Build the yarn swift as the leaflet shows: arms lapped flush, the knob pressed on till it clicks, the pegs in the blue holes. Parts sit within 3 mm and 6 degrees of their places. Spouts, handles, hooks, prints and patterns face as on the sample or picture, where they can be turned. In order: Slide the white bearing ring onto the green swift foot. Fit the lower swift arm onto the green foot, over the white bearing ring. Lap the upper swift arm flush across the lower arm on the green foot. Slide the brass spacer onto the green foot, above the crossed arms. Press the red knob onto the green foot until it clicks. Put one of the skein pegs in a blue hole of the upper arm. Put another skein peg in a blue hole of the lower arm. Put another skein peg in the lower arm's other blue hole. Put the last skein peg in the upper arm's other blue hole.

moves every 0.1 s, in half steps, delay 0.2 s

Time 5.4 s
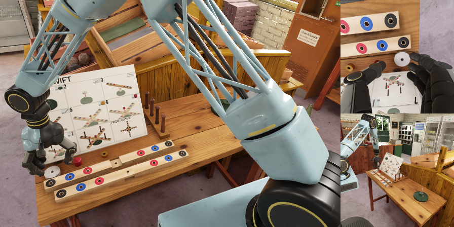C538 R408661385500600500404500471059t500458676i530540678m500540678r470540678e485507370

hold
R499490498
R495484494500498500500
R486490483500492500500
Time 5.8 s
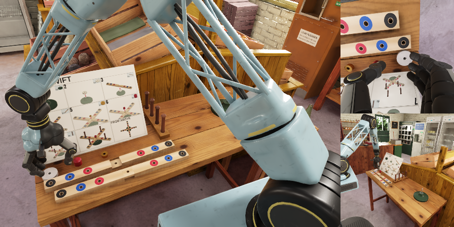C538 R408660385500600500404500470059t500458676i530540678m500540678r470540678e486506369

R478502477500488500500
R478510479500488500500
R486510486500492500500
R494506492
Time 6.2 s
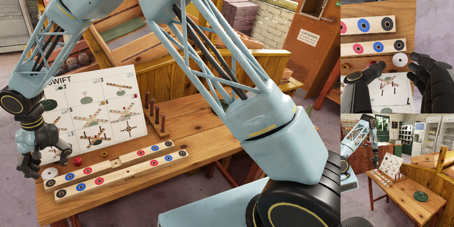C538 R404660382500600500407500464059t500458676i530540678m500540678r470540678e484507368

hold
hold
hold
R501510502
R500522503
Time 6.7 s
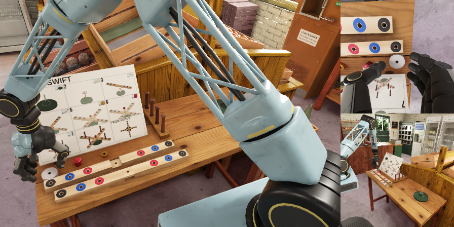C538 R403661381500600500407500463059t500458676i530540678m500540678r470540678e483508368

R501532504
R500534503
R500528500
R502520499
